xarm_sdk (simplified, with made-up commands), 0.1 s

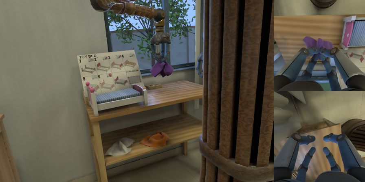R 623 -452 854, 0 0 -100, -49 87 0, 46, tips 0 -33 179, 33 0 179, 0 33 179, -33 0 179. L 665 -99 1006, 0 0 -100, -68 73 0, 7, tips 0 14 180, 14 0 180, 1 -13 180, -12 0 180. Base. Camera -446 514 1144, 90 -34 -26, -37 -92 -8
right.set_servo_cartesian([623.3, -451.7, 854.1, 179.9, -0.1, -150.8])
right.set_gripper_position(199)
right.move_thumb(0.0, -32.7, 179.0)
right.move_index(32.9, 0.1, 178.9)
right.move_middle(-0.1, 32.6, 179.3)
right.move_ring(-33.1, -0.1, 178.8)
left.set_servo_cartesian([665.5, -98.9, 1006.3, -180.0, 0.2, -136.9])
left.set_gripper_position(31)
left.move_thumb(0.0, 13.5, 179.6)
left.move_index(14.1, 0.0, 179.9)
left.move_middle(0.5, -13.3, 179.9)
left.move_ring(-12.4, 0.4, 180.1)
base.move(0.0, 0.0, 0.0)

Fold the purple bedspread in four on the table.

right.set_servo_cartesian([623.4, -451.7, 853.9, 179.9, -0.1, -150.8])
right.set_gripper_position(200)
right.move_thumb(0.0, -33.0, 179.1)
right.move_index(33.1, 0.0, 179.1)
right.move_middle(0.0, 33.1, 179.4)
right.move_ring(-34.0, 0.0, 178.7)
left.set_servo_cartesian([665.3, -100.1, 1004.9, -180.0, 0.2, -136.9])
left.set_gripper_position(0)
left.move_thumb(0.0, -8.7, 165.9)
left.move_index(-18.3, -0.2, 158.2)
left.move_middle(0.5, 19.2, 157.1)
left.move_ring(20.1, 0.1, 157.5)
base.move(0.1, 0.0, 0.0)
